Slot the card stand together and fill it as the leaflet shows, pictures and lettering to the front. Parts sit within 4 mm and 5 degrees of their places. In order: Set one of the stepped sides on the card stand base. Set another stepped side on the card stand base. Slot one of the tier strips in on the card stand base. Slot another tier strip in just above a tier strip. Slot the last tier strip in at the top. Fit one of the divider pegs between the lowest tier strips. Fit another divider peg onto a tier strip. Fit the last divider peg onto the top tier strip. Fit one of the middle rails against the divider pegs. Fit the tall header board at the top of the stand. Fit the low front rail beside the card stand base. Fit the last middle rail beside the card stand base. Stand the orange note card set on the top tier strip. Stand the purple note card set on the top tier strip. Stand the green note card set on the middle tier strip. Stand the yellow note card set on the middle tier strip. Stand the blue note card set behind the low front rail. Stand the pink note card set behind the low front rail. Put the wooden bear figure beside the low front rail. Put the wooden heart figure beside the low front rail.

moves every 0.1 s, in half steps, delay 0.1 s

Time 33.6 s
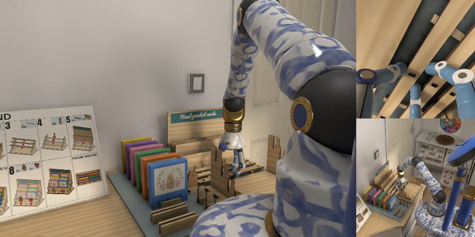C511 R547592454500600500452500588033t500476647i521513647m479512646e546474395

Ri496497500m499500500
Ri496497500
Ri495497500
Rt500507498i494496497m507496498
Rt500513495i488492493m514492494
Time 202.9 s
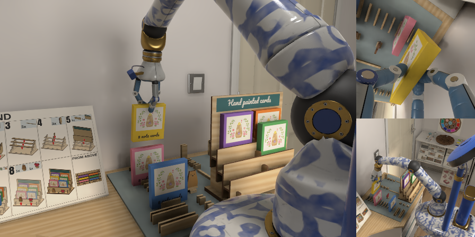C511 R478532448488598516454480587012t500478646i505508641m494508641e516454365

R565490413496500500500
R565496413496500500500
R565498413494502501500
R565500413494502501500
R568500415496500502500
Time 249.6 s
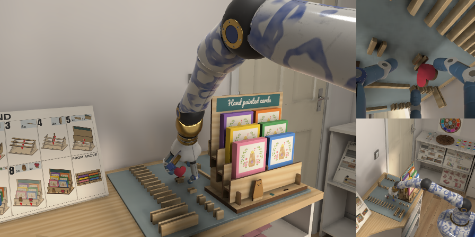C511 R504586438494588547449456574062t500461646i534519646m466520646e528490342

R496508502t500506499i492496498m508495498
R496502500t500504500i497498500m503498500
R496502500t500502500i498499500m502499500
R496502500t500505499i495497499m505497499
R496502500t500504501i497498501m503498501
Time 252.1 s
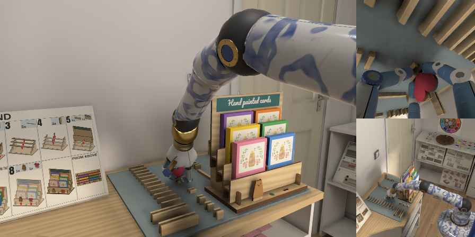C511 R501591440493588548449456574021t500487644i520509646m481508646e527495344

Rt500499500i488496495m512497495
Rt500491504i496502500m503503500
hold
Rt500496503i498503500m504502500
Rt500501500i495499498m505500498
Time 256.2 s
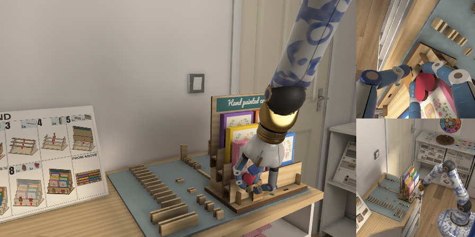C511 R549575394489593535453464581025t500482646i519509647m481509647e566450327

R595510548494500505500m524496489
R592514551i476497490
R586520555496502502500i475497489m525496489e554538535
R576524558496502502500e544546538
R556528555498500502500i474497489m526496488e534548537
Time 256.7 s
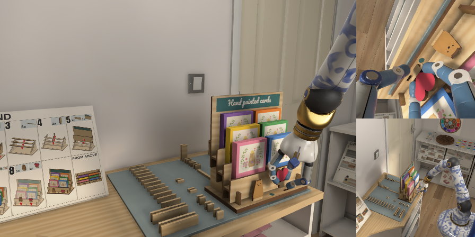C511 R575579408486594531455466583025t500482646i519509647m481509647e587458336

R535532547i473497488m527496488e522544534
R515524531500500500500m527496487
R503510512i472497487m528496487
hold
Ri471496487m529495486
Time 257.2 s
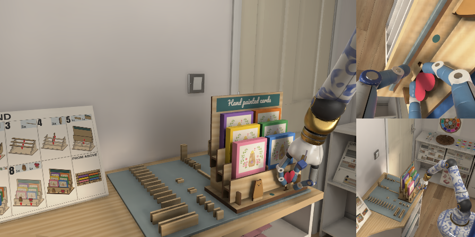C511 R584585418485595529455467583025t500482646i519509647m481509647e592468344

Ri471496486
Ri470496486m530495485
R500500500m531495485
R498504504504500502500i469496485
R497506506506500503500m532495484
R497506506504500504500i468496484
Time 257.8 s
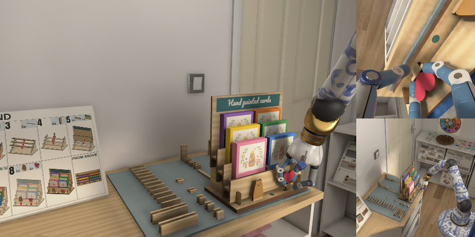C511 R583586418485594531456466583024t500482646i519509648m481509648e593468344

R498504504i467496483m532495483
R500504502m533495483
R500506500i466495482
R500506500m534495482
R500506500i465495482
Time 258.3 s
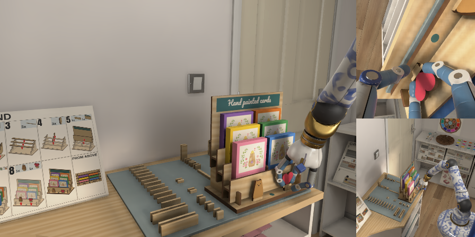C511 R583587419483593532456464582024t500482646i519509648m481509648e595469344

R500508498i465495481m535495481
R500510500i464495481
R500508500i464495480m536495480
R500506500i463495480
R500506500m537494479
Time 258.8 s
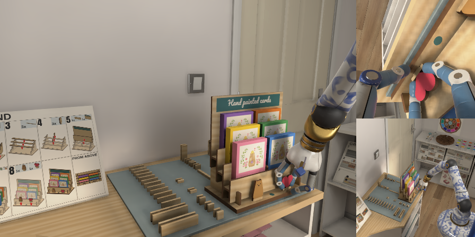C511 R583589419483593532456464582024t500482646i519509648m481509648e595471345

R500504500i462494479
R500504498
Ri461494478m538494478
R500500500
Ri460493477m539494477
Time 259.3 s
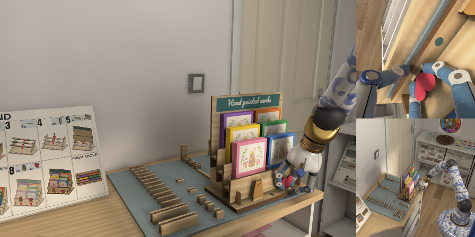C511 R583590419483593533456463582024t500482646i519510648m481509648e595471345

hold
Rm540494476
Ri460494476
hold
Rt500496500i463496477m537496477
R500500498t500491501i467499479m532499479
R502500496t500487500i473502481m527503481
R502498496t500490500i475503483m525504483
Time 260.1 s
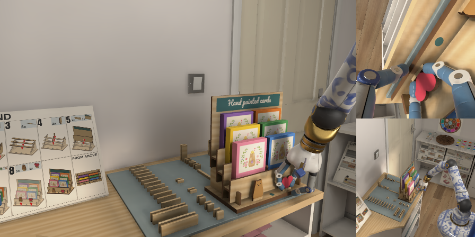C511 R583590419483593532456464582028t500478647i519511647m481510647e595471345

R502496496i477502485m524503485
Ri478501487m523501487
R504498498i478500489m522501489
R504498496i479500490m520498490
Ri480499491m518497491
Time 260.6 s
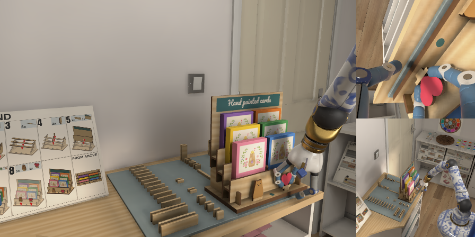C511 R584590418483593532456464582042t500468647i519519643m481519643e596470345

Ri482498492m517496492
Ri483498493m516496493
Ri485497494m515495494
Ri486497495m514495495
R500500498502502500500i487497496m512495496
R500502498504502502500i489497497m511495497
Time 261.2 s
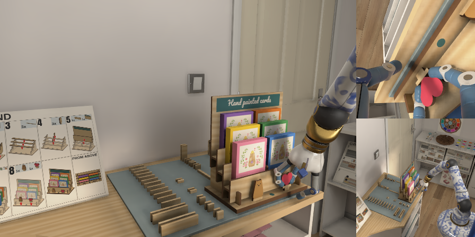C511 R584589418483593532456463582042t500468647i519520643m481520644e596470344

R500504498506500503500i490496498m510494498
R502506498506500503500i492496498m508495498
R502506498504500504500i493497498m507495498
R500508498504500502500i495497499m505495499
R502508498i496497499m505498499
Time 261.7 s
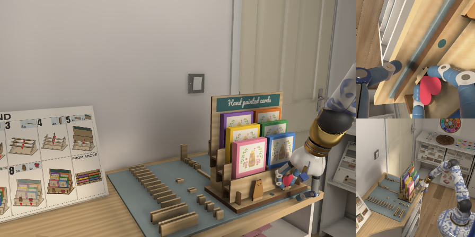C511 R584591418481591537458458580041t500468647i519518645m481518645e600471344

R500508498502500502500i498497499m503498499
R500508498i499497500m502498499
R500500500i501498500m501498499
R500498500i502497501m500498500
Ri503497501m498498500
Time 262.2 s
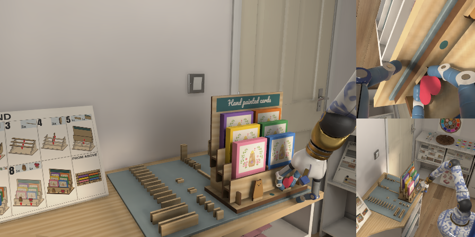C511 R584591418480590539458456580041t500468647i520518645m480517645e602472343

Ri505497501m497498501
Ri505497501m496498501
Ri505498501m495498501
Ri503502500m496499500
Rm497501500
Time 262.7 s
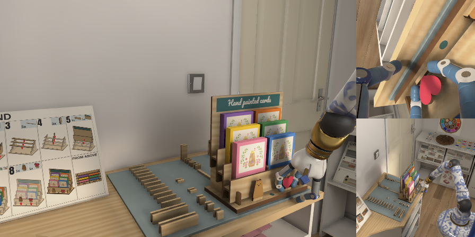C511 R584591418481590539458457580044t500468647i526513647m475514646e602472343

Rm498502500
hold
hold
Rt500496500i503502500m497503500
R500498498m497502500
R502498498
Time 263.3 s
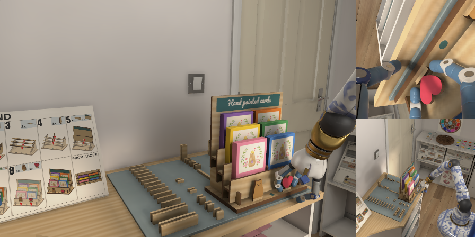C511 R584591418481590539458457580052t500466647i529517646m471517646e602472343

R502500498
R504500496
R503498492i501501500
R505498487t500494500i506504500m495503500
R507498485t500497500i503502500m497502500
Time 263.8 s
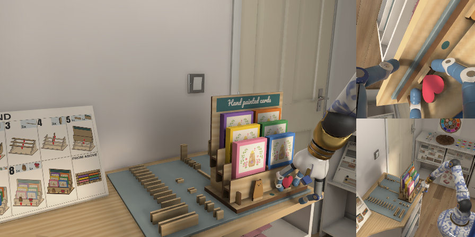C511 R584591416481590539458457580056t500464647i531518646m469518646e603471343

R512492479t500495500i504502500m495503500
R515482472t500492500i507504500m492504500
R519464466t500487500i512507500m488507500
R520448458498500500500t500485500i514508500m486508500
R522436456
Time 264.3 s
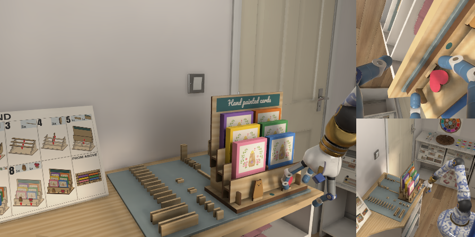C511 R589585409481590539458457580083t500450647i543525647m457524647e606466337

R522430458m495503500
R520438464
R515456474
R509474485
hold
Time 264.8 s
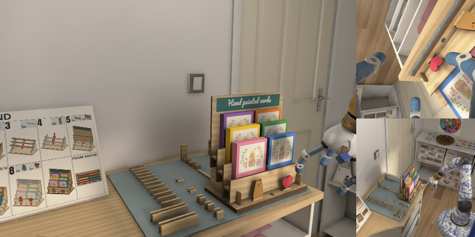C511 R594570399481590539458457580099t500442647i550529646m450529647e607453322

hold
hold
hold
hold
hold
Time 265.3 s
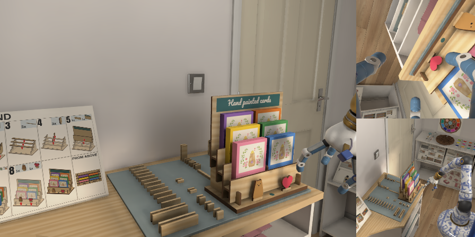C511 R594570398481590538458457580099t500442647i550529646m450529647e607452321

hold
hold
hold
hold
hold
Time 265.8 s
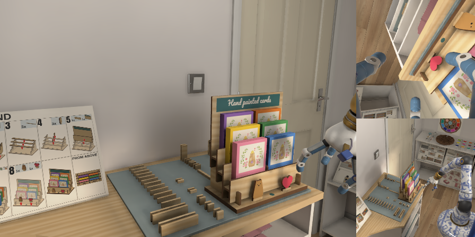C511 R594570399481590538458457580099t500442647i550529646m450529647e607452321

done
